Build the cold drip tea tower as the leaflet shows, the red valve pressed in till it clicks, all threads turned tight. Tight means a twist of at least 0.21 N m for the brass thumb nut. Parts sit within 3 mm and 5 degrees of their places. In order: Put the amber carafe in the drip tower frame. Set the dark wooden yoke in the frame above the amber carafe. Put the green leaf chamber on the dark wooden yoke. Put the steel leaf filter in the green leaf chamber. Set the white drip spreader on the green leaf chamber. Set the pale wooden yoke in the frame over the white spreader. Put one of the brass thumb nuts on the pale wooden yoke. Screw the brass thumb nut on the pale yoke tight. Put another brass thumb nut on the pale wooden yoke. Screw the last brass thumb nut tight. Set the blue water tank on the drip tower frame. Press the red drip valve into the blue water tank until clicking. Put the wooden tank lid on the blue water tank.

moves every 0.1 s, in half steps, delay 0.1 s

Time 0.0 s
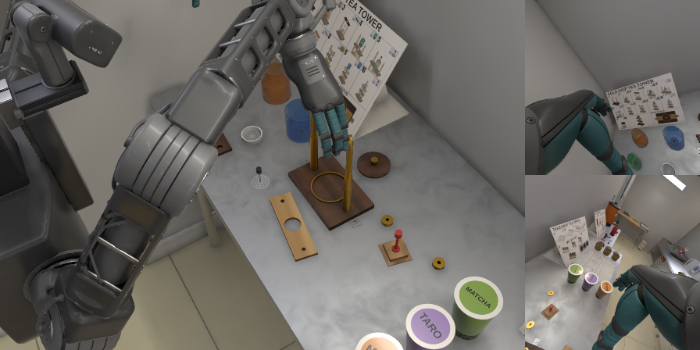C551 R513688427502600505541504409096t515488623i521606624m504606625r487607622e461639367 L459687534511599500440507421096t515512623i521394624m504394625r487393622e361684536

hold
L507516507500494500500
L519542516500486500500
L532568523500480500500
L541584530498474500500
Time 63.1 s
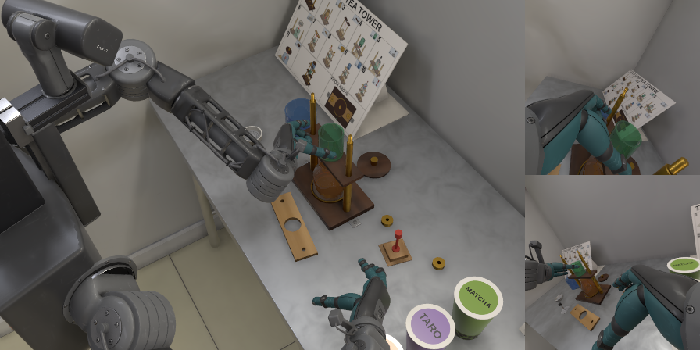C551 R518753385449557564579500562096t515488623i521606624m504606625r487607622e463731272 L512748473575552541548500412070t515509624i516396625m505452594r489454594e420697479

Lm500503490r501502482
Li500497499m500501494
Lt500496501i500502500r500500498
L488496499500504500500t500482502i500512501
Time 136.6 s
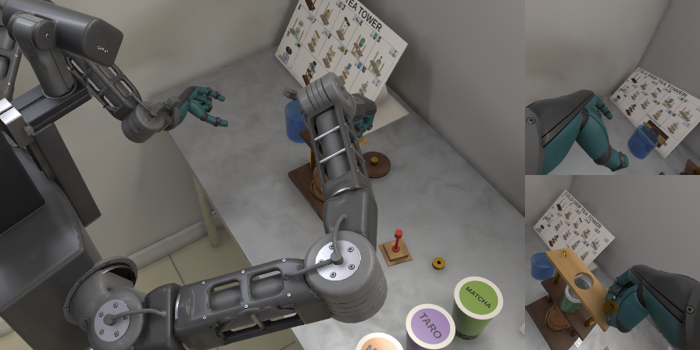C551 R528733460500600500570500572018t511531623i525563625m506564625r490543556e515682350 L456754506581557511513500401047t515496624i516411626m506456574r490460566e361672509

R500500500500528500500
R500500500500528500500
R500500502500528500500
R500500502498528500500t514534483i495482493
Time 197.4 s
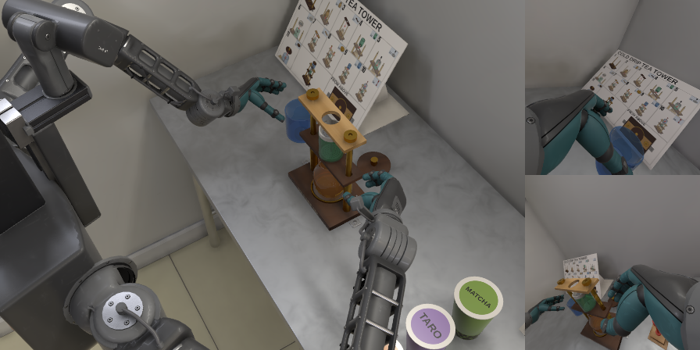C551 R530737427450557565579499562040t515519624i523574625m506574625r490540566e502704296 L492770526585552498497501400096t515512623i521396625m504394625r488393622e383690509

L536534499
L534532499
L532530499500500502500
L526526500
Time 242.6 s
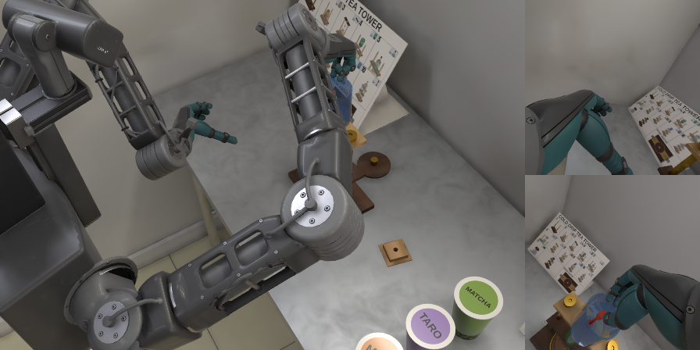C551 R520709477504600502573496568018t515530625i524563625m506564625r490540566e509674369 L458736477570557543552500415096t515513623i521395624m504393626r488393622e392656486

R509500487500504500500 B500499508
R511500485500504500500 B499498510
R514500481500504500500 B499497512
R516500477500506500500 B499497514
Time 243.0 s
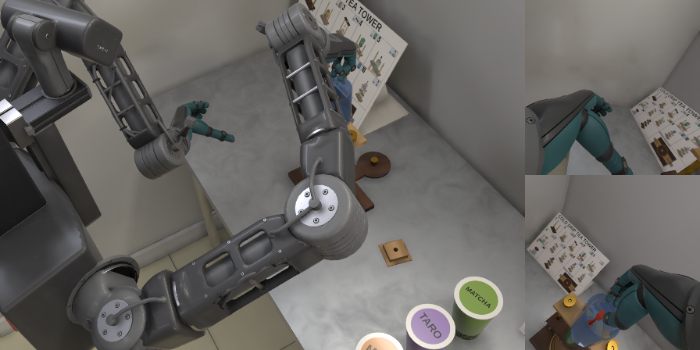C551 R520709477504600502573496568018t515530625i524563625m506564625r490540566e510675369 L456736479569557544554500416096t515513623i521395624m504393626r488393622e391656486

R520498478500508500500 B499497516
R518500476500508500500 B499497518
R521500472500508500500 B499496519
R523500468500508500500 B499496520
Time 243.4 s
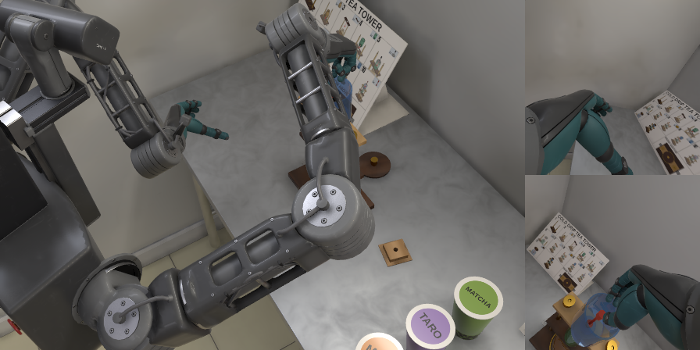C551 R520709477504600502574496568018t515530625i524563625m506564625r490540566e513675369 L452736480567557547558500418096t515513623i521395624m504393626r488393622e386656485

R527500468500508500500 B499496521
R527500468500508500500 B498496522
R525500466500508500500 B498495523
R527500462498510500500 B498495524
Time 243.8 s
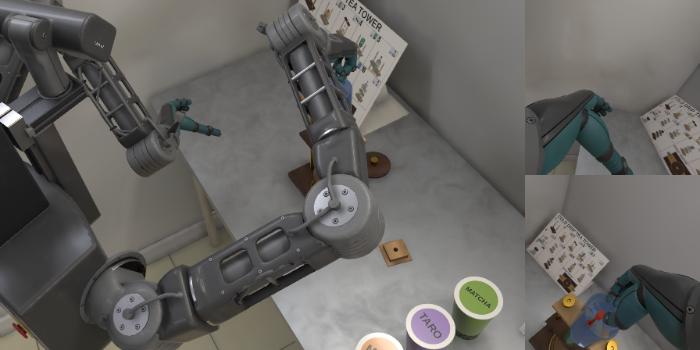C551 R520709477504600502573496568018t515530625i524563625m506564625r490540566e516675370 L447736483564557551563500422096t515513623i521395624m504393626r488393622e381656483

R531500465498510500500 B498495524
R529500466500510500500 B498496524
R529500464500510500500 B498496525
R527500464500510500500 B498495525
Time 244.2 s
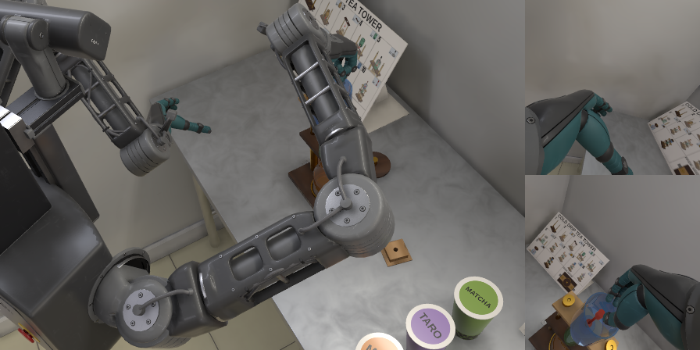C551 R520708476504600502573496568018t515530625i524563625m506564625r490540566e521676371 L439736485559557556569500427096t515513623i521395624m504393626r488393622e373656479

R529500464500510500500 B498495524
R531500465500510500500 B497496523
R527500466500510500500e507498468 B497496523
R525500468500508500500 B498496523
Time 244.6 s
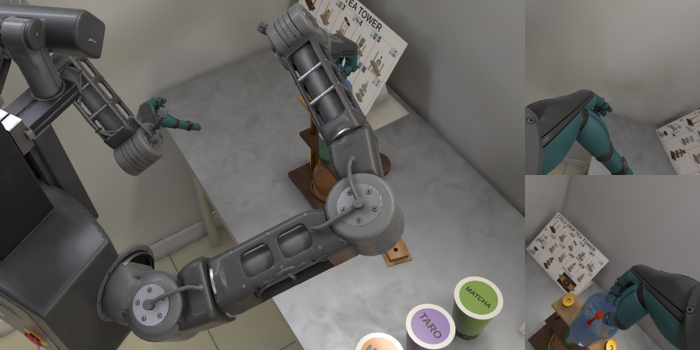C551 R521708476504600502574496568018t515530625i524563625m506564625r490540566e524677371 L434736486556557560573500432096t515513623i521395624m504393626r488393622e368656477

R529498470500508500500 B498496522
R527500472498508500500 B498496520
R521502472498508500500 B498497519
R522500474500508500500 B498497517
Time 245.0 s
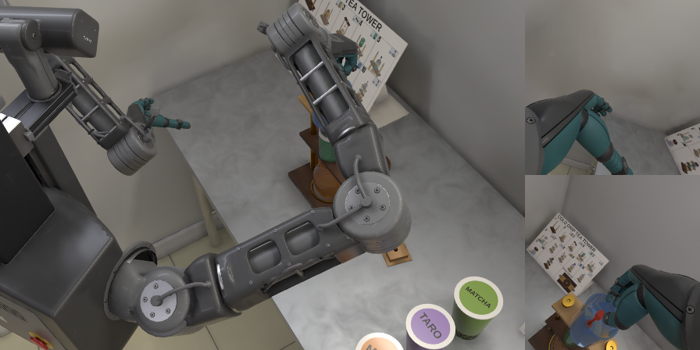C551 R520709476504600501573496568018t515530625i524563625m506564625r490540566e527678373 L427736487551557564578500437096t515513623i521395624m504393626r488393622e361656473

R520500478500506500500 B498497516
R520500480500506500500 B498498514
R516500481 B498498513
R511500487500504500500 B499498511
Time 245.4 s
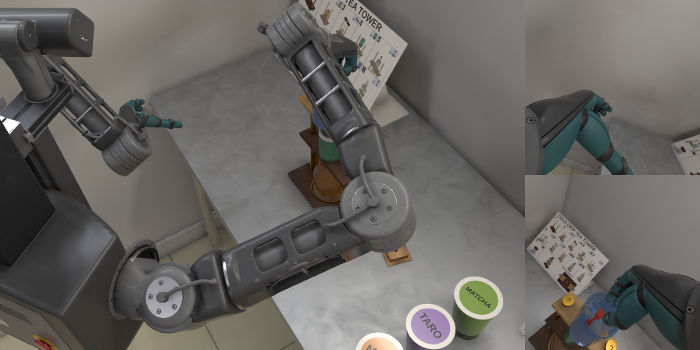C551 R520709476504600502574496568018t515530625i524563625m506564625r490540566e529679373 L422736487548557566581500441096t515513623i521395624m504393626r488393622e358656470

R511498489500504500500 B499498509
R509500491 B499499507
R505500492500502500500 B499500505
R502500496
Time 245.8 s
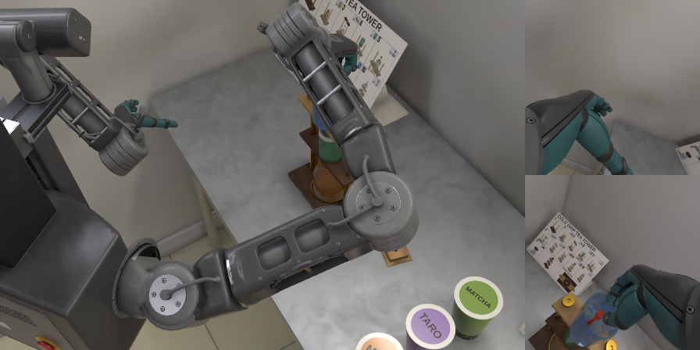C551 R520708476504600502573496568018t515530625i524563625m506564625r490540566e530680374 L420736487547557567582500443096t515513623i521395624m504393626r488393622e356656469

R502500500
hold
hold
hold
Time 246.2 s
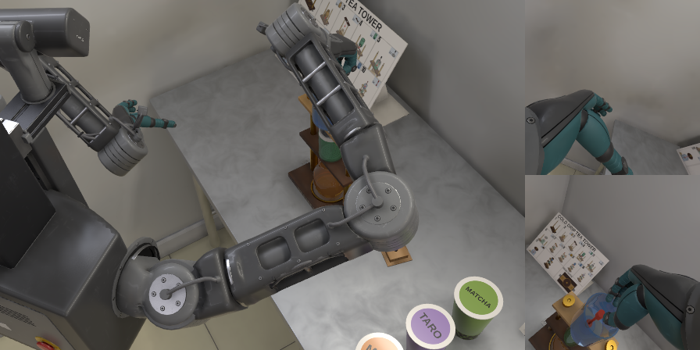C551 R520709476504600502573496568018t515530625i524563625m506564625r490540566e530680374 L419736487546557567582500443096t515513623i521395624m504393626r488393622e356656469

hold
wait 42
Rt500498500i500504501m500498499
Rt500487502i499515503m499489490
Rt500472502i496529502m499479472
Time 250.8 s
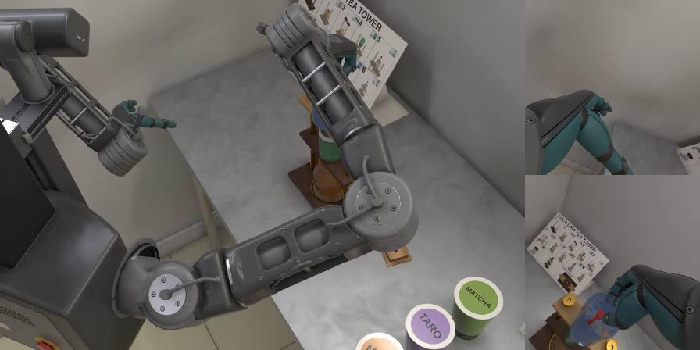C551 R520709476504600502573496568019t515530625i524564626m506563625r490540566e530680374 L419736487546557567582500443096t515513623i521395624m504393626r488393622e356656468

Rt500464499i493534498m500482458
Rt500470496i493526495m501493463
Ri495514496m501500481
Rm501500494
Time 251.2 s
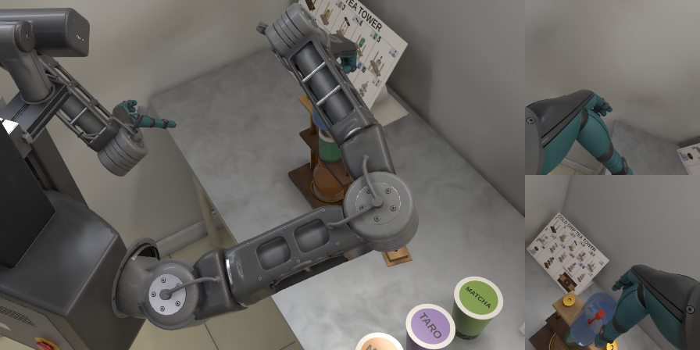C551 R520709476504600502573496568061t515495625i518600626m505542583r490540566e530680374 L419736487546557567582500443096t515513623i521395624m504393626r488393622e356656468

Rm500500497
Rt501501500i500499500m500501497
R516494505504498504500t501511502i500488502
R543486516511496509500t500516501
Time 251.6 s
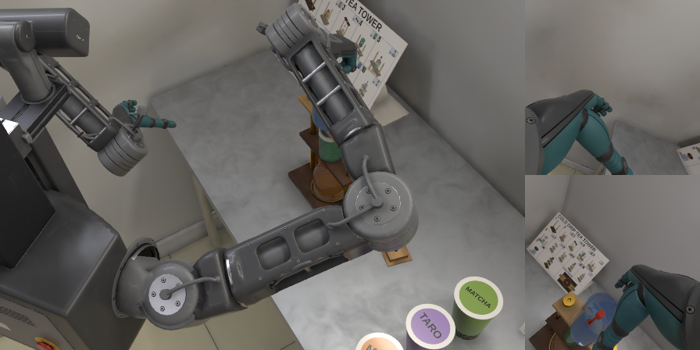C551 R520709477504600502573496568070t515489623i515604624m506543575r490540566e530680374 L419736487546557567582500443096t515513623i521395624m504393626r488393622e356656468

R572480529517494516500t500514501i500485501 L500500500
R591480538522494522500t500511500i500488500
R597496541526492524500t500512500i500489500
R595524539526492524500t500513500i500489500
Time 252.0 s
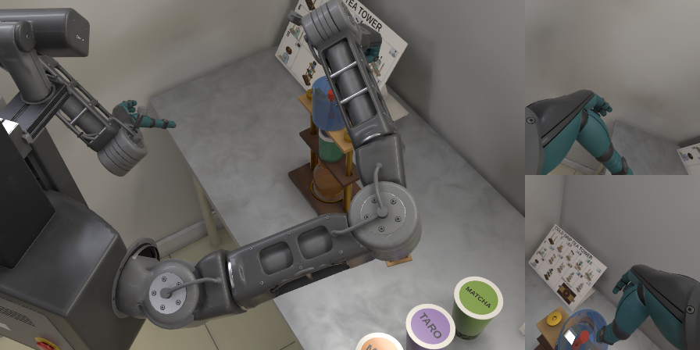C551 R533705482493599513571496570046t515505625i515588626m506544574r490540566e531683371 L419736487546558567582500443096t515513623i521395624m504393626r488393622e356656469

R581554533522492524500t500506500i500493500
R564582530518494520500t500503500m500500499r500500499
R548598524516496518500t500502500i500496500m500499500r500499500
R537608517515498515500m500500501
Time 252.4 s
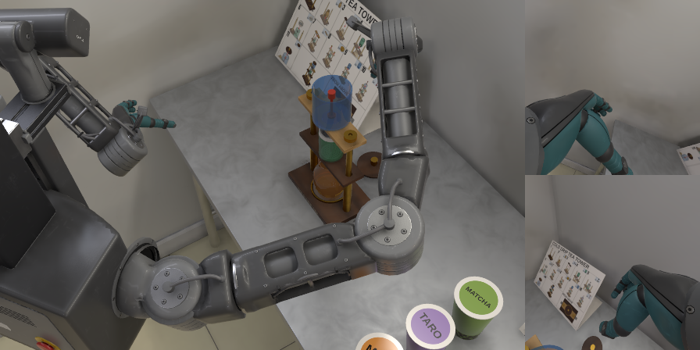C551 R551717490474592528567497574030t515516625i515578626m506544574r490540566e534694370 L419736487546557568582500443096t515513623i521395624m504393626r488393622e356656469

R527612510513498515500t500499500i500499500m500500501e505536492
R520614504511498513500t500505499i500494499m500500499r500501499
R514612499511500513500t500501500i500499500m500500499r500501500
R509614495511502515500t500505499i500495499r500501499
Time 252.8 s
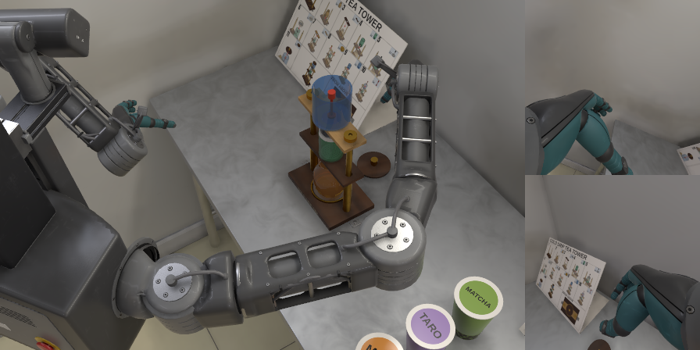C551 R556738492465587534566497575027t515517625i515574625m506543574r490540566e534699369 L419736487546557567582500443096t515513623i521395624m504393626r488393622e356656468

R501612492509502515500t499500500i500502500m500500501r500500501
R497612488509502515500
R493610489509502513500t500499500
R491610491507502511500
